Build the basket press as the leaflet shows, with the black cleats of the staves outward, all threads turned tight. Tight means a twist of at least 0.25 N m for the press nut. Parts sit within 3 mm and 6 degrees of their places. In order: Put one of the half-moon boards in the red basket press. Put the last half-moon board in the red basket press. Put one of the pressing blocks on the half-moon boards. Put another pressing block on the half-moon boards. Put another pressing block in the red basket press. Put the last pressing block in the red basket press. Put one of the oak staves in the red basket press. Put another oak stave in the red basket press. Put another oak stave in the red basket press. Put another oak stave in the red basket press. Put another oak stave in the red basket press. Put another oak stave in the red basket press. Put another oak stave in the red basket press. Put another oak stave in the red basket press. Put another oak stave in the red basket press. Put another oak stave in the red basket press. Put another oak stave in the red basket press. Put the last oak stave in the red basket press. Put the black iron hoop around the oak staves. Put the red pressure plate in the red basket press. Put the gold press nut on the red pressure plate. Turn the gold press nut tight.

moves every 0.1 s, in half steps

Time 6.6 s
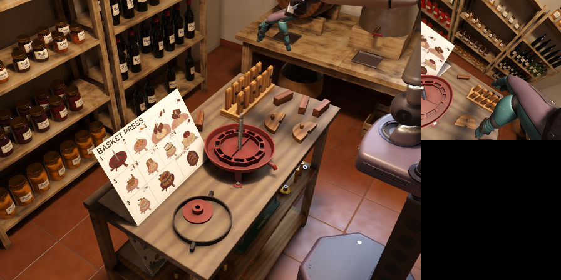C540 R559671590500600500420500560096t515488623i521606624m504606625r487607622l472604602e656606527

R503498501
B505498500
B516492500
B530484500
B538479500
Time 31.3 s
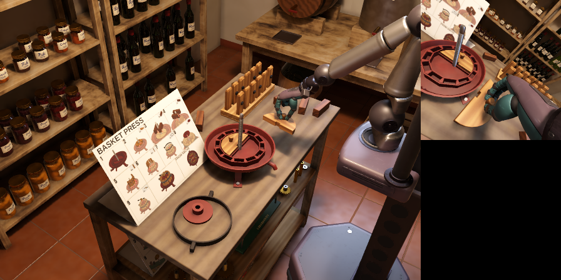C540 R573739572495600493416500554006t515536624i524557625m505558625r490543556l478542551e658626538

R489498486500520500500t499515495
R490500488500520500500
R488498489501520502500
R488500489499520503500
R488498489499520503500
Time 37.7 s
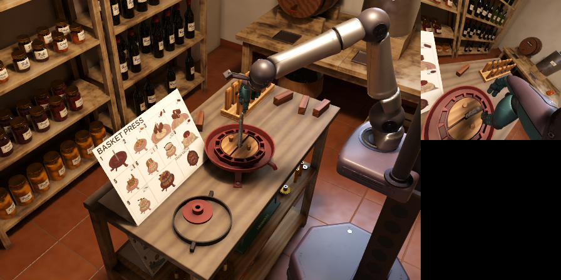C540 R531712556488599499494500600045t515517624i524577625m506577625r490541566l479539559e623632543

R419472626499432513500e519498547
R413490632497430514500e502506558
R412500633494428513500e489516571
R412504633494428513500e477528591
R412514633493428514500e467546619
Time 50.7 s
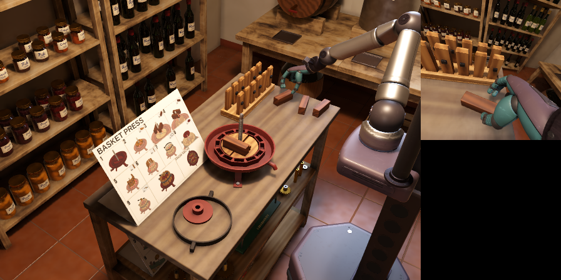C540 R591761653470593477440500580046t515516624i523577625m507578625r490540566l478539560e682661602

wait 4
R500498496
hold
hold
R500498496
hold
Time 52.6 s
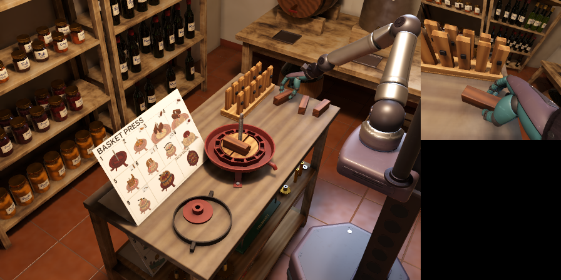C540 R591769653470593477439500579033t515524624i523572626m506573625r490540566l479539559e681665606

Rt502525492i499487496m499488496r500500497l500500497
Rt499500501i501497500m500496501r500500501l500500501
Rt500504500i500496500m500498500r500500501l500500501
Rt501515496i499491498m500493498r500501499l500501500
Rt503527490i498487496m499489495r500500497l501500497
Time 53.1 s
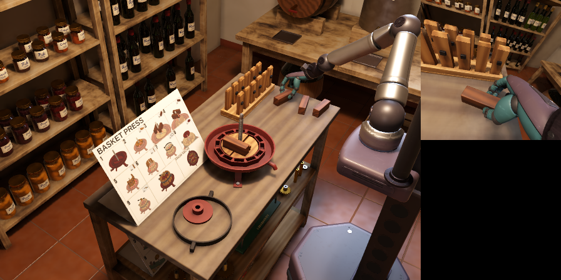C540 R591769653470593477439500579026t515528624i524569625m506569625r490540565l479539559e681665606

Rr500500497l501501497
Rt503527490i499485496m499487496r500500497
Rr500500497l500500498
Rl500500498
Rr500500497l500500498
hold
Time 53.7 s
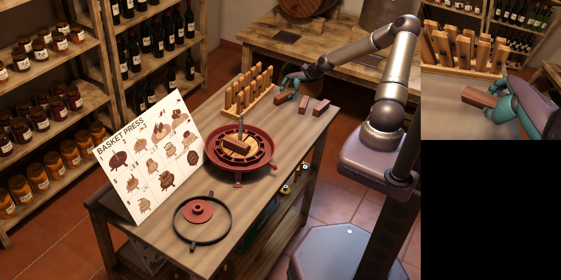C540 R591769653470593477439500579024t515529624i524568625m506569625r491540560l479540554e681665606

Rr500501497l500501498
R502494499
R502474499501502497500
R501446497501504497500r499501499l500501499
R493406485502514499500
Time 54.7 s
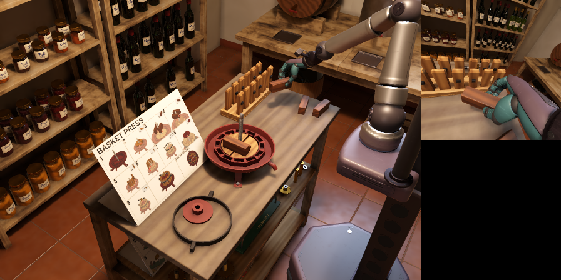C540 R584744640467593485459500591024t515529624i524568625m506569625r490542556l478542551e663637580

R475482447500520500500
R478490455500516500500
R478492455500516500500
R480492454500516500500
R481494455500516500500
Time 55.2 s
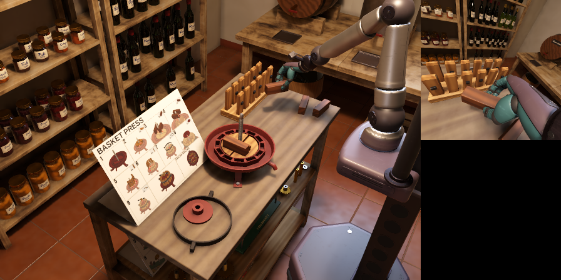C540 R579741630465593489472500596024t515529624i524568625m506569625r490542556l478542551e649631565

R481494460500514500500
R483496463500512500500
R484496468500512500500
R486500466500512500500
R484498468500512500500
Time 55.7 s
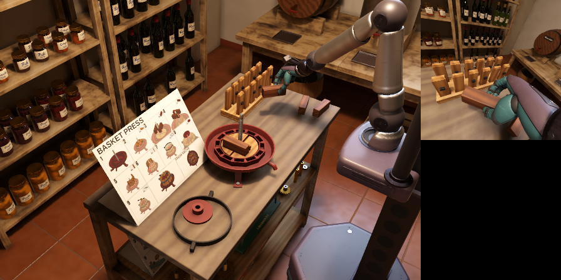C540 R575741623464593493481501598024t515529624i524568625m506569625r490542556l478542551e638629552

R486500466502512499500
R486498466502512499500
R486498466502512499500
R485498465500512500500t504527490i497485496m500487495r500501500
R481498460500514500500
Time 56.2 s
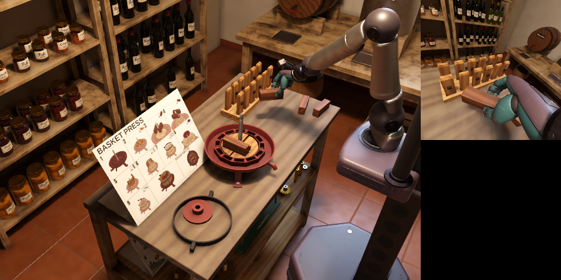C540 R571741615464593497491500600024t516529624i523568625m506569625r490543556l478542551e628630538

R479498452500518500500e456522412
R474498448500520500500
R474498445500520500500
R473498443501522502500
R462498422501530502500e469554373
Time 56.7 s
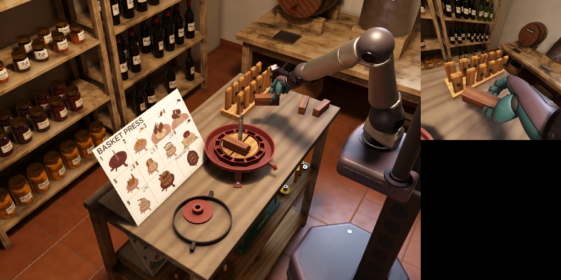C540 R565741604463593502506500600024t516529624i523568626m506568625r490543556l478542551e619636519

R445498392501540502500e472578342
R431498366500548500500e483598328
R427498352500552500500e490610340
R425502349500550500500e496608367
R427504352500546500500e495598399
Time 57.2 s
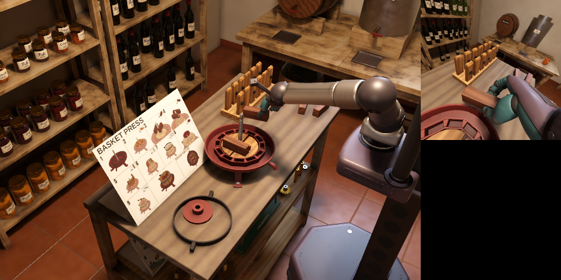C540 R550740576466593515540499592024t516529624i523568626m506568625r490543556l478542551e615656486

R430510362500540500500e490584428
R438516378500532500500
R455524408498522501500
R472532442497512499500
R487528473t502527490m500488496
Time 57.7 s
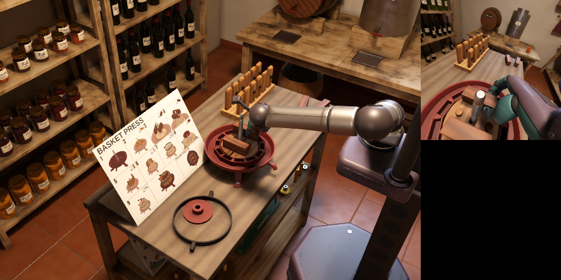C540 R540745555470593522557499582024t516529624i523568626m506568625r490543556l478542551e613670475

hold
R499504498498500501500
hold
R503498501
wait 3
R505498504
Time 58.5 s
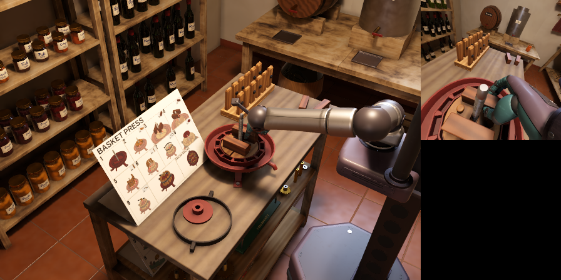C540 R539746555470593521557500582024t516529624i523568626m507569625r490543556l478542551e612671475

hold
hold
hold
R498504497504500502500
R496510493507502503500
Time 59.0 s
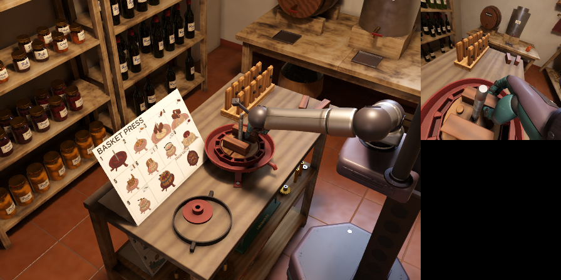C540 R539746555470593522557499582024t516529624i523568626m507569625r490543556l478542551e612671475

R496516491
R500516496
R502512499501500502500
R502508503
R503504501
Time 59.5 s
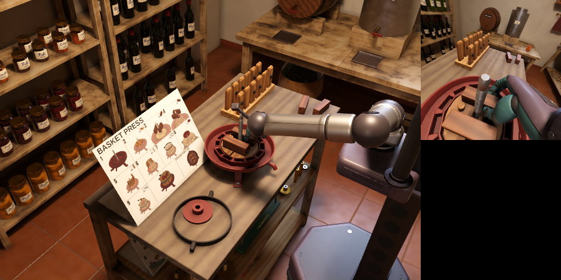C540 R538750554468592524557498582024t516529624i523568626m507569625r490543556l478542551e612675473

R503502501
hold
hold
Rt501521493i499489497m500491497
Rt500507498i500496499m500497499
Rt500499500i500501500m500501500
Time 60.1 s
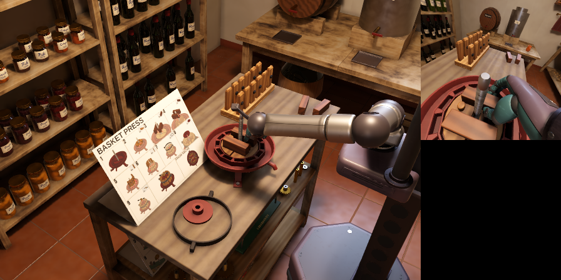C540 R539750554468592525558498582025t515528624i523569626m507569625r490543556l478542551e612675473

Rt500497500i500503500m500503500
Rt500495500i499505500m500505500
Rt500493500i500506500m500506500r500498503l500499501
Ri501502500m500502500r500497504l500498505
Rr500498507l500499504
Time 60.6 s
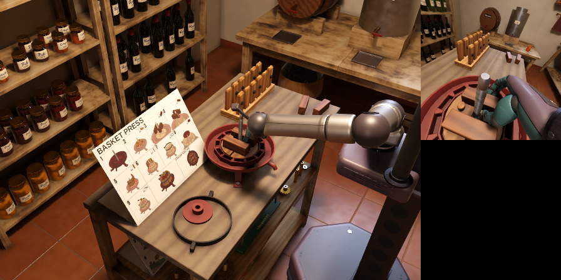C540 R539750554468592525558498582039t515521624i523574626m507575625r490541559l478540554e612675473

R503496501t500499500l500499503
R503476501r500499503l501500502
R503456501r500500502
R501458502r500500502l500500502e510510489
Rr500500502l500500502e503546472
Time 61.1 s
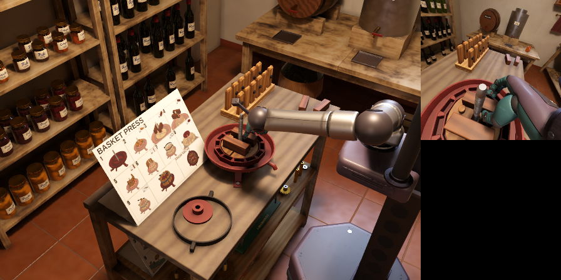C540 R539744554468592524558498582038t515520624i524574626m507574625r490540565l478540557e613673473

R503492501r500500502e497582459
Re496592460
Rl500500501e493602464
Re492606469
Re489604479
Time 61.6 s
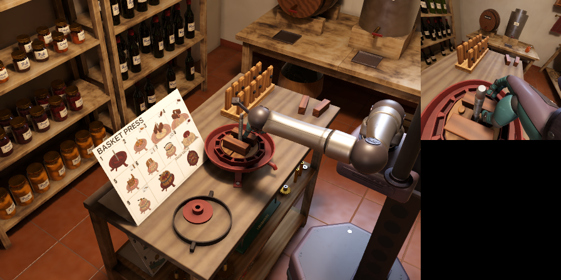C540 R539744554468592525558498582038t515520624i524574626m507574625r490540566l478540559e612692465

Re487606487
Re487612491
Re484614501
Re480614510
R511488514500494500500t500496500i500504500m500503500e486588511
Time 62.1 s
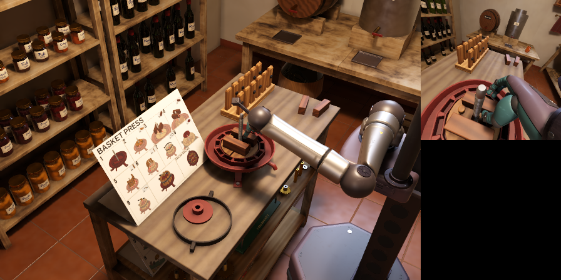C540 R539744554468592525558498582038t515520624i524574626m507574625r490540566l478540559e610715463

R529458538499484498500e495532503
R556444569497470499500e505478497
R579450597497458499500e506444494
R595466615499448498500e505420497
R601488625499440498500e491390513
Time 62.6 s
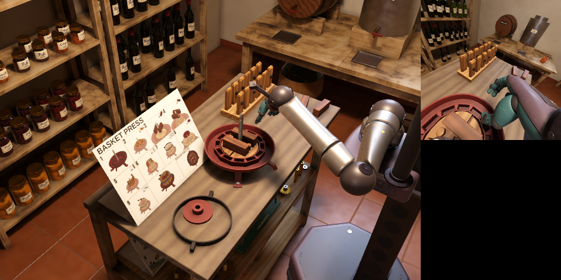C540 R551735570464592514534499594045t515517624i524577626m507577625r490540566l478540559e609713464

R600494623501438497500e479356535
R595498615501440497500e469332560
R588500608502444496500e463324588
R582502602501446497500e458324620
R580502599501446497500e455340648
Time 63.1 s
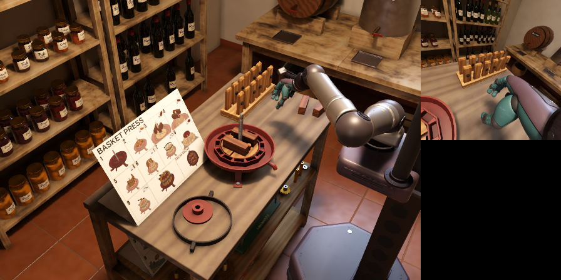C540 R570735593463593497492500600045t515517624i524577626m507577625r490540566l478540559e602679477

R576500596501444497500e455360671
R577498598502442496500e459382692
R578498600503440498500e489380713
R578500600503440498500e528382722
R576498596504442500500e540410712
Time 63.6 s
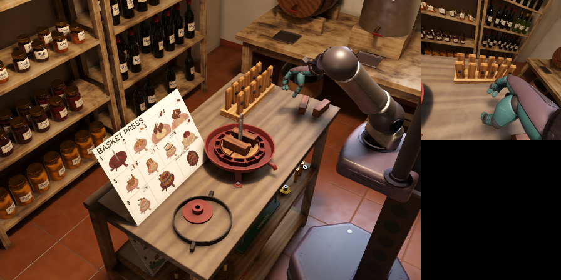C540 R586736613470594483452501587045t515517624i524577626m507577625r490540566l478540559e597651519

R576500594503446498500e529454693
R575508592503448498500e508496683
R575520592503450498500e499524681
R575534592502450499500e499544681
R575558592502448499500e503566683
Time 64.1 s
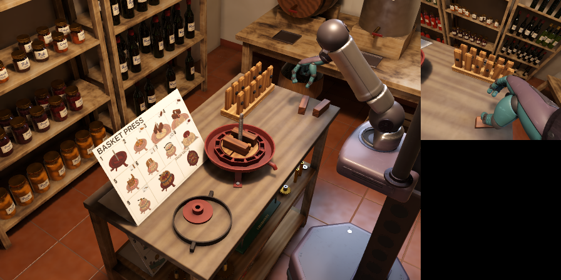C540 R599738630478595475424500565045t515517624i524577626m507577625r490540566l478540559e600648559

R570582583502448499500e507582674
R554598563502454499500e508588647
R536598538502464499500e505578608
R518580517502476499500e501560568
R509558506503484501500e498542542
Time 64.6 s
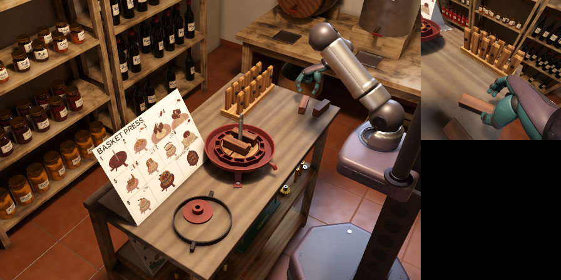C540 R610758643489595471407500538045t515517624i524577626m507577625r490540566l478540559e601664587

hold
R503512501
R502502499500500500500
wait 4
R501498497
R500498496
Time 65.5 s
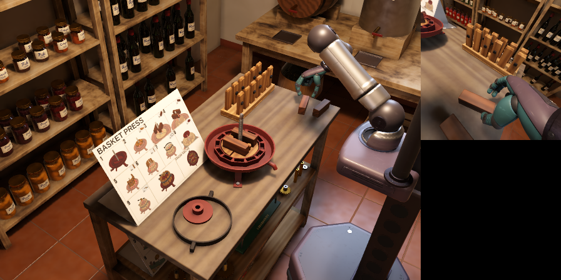C540 R610761643489595471406500535045t515517624i524577626m507577625r490540566l478540559e601667590

hold
hold
hold
R500518500t500502500i500498500m500498500
R500534500t500506500i500497500
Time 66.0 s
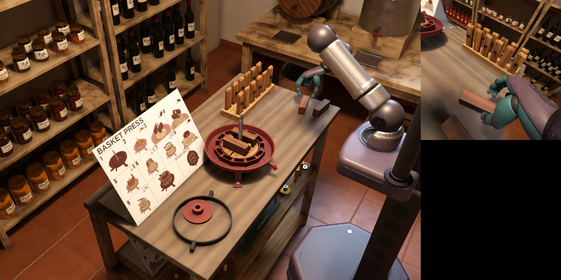C540 R610762643489595471406500535044t515517624i524577626m507576625r490540566l478540559e601667590

R500546500t500504500i500496500m500497500
R501542502t501511499i499495499m499495499r500500499
R500528500t500499500i500499500m499500500r499500500
R502514499502500499500t500498500m500499500
Ri500501500
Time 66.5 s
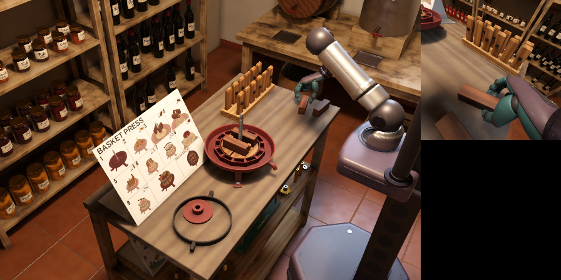C540 R610769643489595471406500535037t515521624i524573626m506573625r489540566l478540559e601671593

Rt500503500i500495500m500496500
R502498499m500495500r501500500
hold
Rt500503500i500495500m500496500
Rt500503500i500495500m500495500
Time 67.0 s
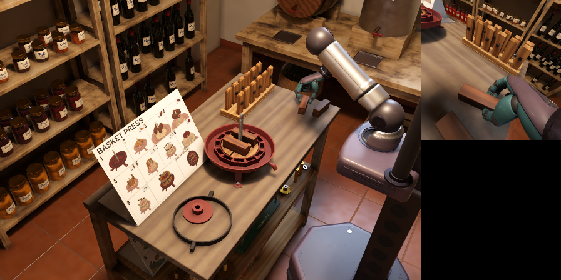C540 R610769643489595471406500535028t515525624i524568626m506568625r490540566l478540559e601671593

Rt500498500i500494500
Rt500505499i500497499m500498499
Rt501517496i499494498m500495498r500500497l501500498
Rt502529491i498490496m500491496
Rt503529490i498488496m499489495l501501497
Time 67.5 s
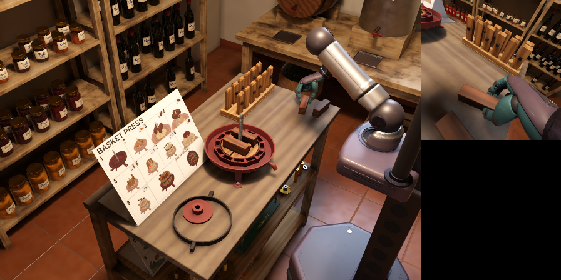C540 R610769643489595471406500535024t515527624i523566625m507566625r490540564l479540557e601671593

Rt503528490i498485495m499486494r500500497
Rt503527491l500500498
Rm500486495r500500497l500500498
Rr500500497l500500498
hold
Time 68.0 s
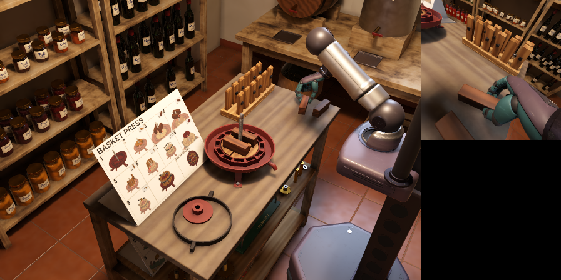C540 R610769643489595471406500535024t515527624i523566625m507566625r491540560l479540554e601671593

Rr500501497l500501498
R502494499
R502476499e499492491
R501450497r499501499l500501498e500478481
R501412494500502500500e504454462
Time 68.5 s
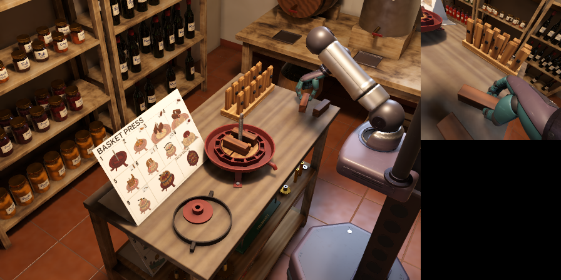C540 R610764643489595471406500535024t515527624i523566625m507566625r490541557l478542552e601670592

R498382489e509434447
R494362475500504500500r500501499e512420426
R487358458498506501500e512414407
R477372431498508501500e512414385
R467392407498508501500e515416364
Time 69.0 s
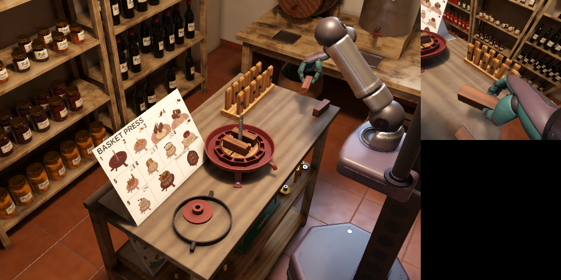C540 R608739637488595472408500539024t515527624i523566625m507566625r490542556l478542551e603653575

R458428382500508500500e517424349
R453460367500508500500e523436343
R447484361498508501500e530448343
R443494363498508501500e564446348
R438498373498508501500e574454355
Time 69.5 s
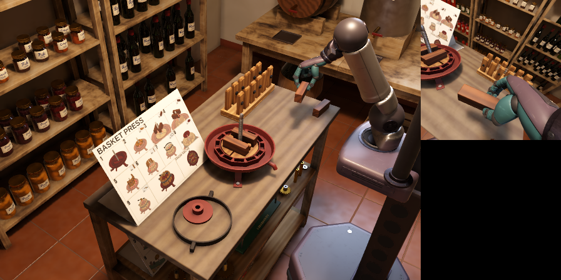C540 R596730608486595473411500545024t515527624i523566625m507566625r490542556l478542551e608640542

R435500380500508500500e564472362
R430500383499508498500e532504361
R420500383499506498500e509528351
R407498381498506501500e502548344
R399498384499508503500e504560348
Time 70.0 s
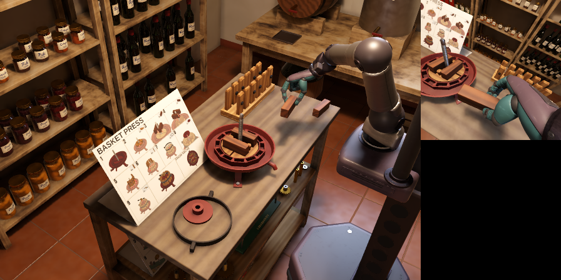C540 R581730585485595473413501550024t515527624i523566625m507566625r490542556l478542551e616640512

R393498388499508503500
R388498396500508500500
R385498402500506500500t504528490r500501500
R382500409498506501500e513558416
R388506415498506501500e505556433
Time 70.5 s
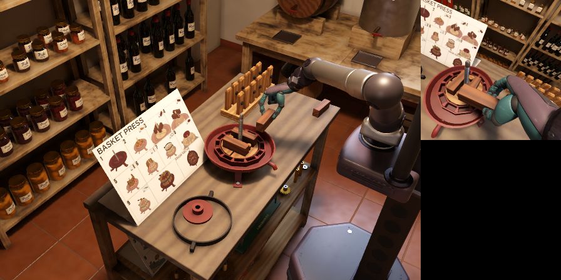C540 R555730562484595474416501555024t516527624i523566625m507566625r490543556l478542551e619653487

R400512426e497552447
R423520443499504503500e493540464
R451528465
R478526483
R494516494500500500500
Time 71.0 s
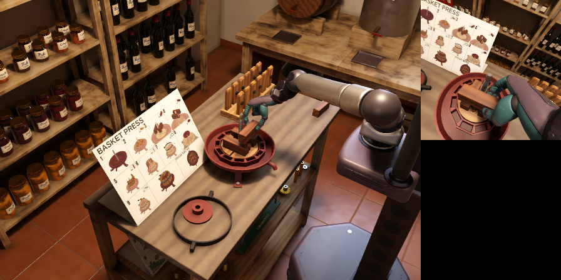C540 R541735552482595474418500557024t516527624i523566625m507566625r490543556l478542551e617661479

hold
R503500501
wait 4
R505498504
hold
hold
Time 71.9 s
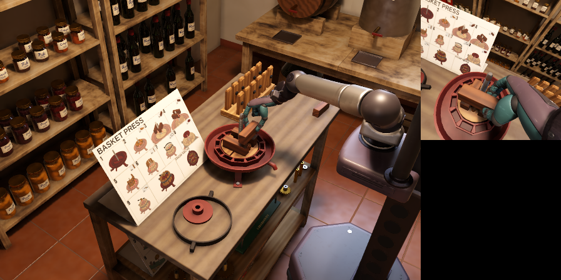C540 R541735552483595474418500557024t516527624i523566625m507566625r490543556l478542551e617661479

hold
hold
R499506503501502502500
R499514506502502503500
R499520506
R499520503
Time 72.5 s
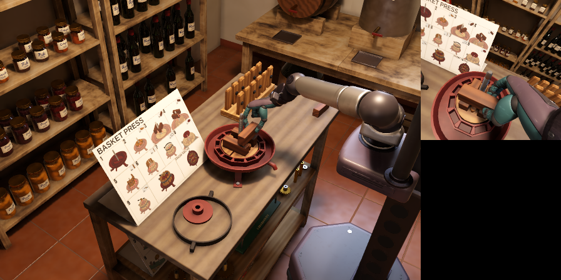C540 R541738553481595476418499557024t516527624i523566625m507566625r490543556l478542551e616662479

R501516502501500502500
R501512502i499486496
hold
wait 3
Rt501514496i499493498m499493497
Rt500501500i499500500m500499500
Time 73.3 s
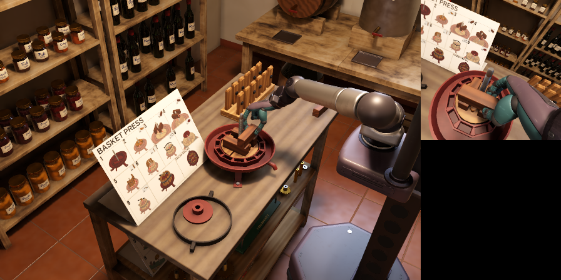C540 R541740553481595476418498557025t516526624i525566625m507566625r490543556l478542551e615663479

Rt500498500i500502500m500502500
Rt500496500i500504500m500504500
Rt500494500i500507500m500507500r500499502l500499501
Rr500500504l501498505
Rt499498500r500499505l500498503
